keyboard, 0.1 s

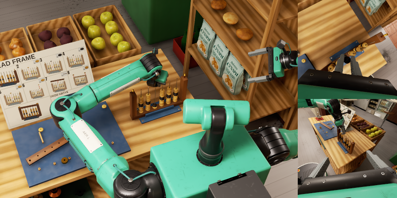R 426 1229 1244, -84 50 22, 11 -25 96, 110. L 58 1398 1309, 13 91 39, 95 0 -31, 19. Base. Camera 1588, 2 75 66, 100 -2 0

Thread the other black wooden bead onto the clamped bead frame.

L> f7 s1 x3
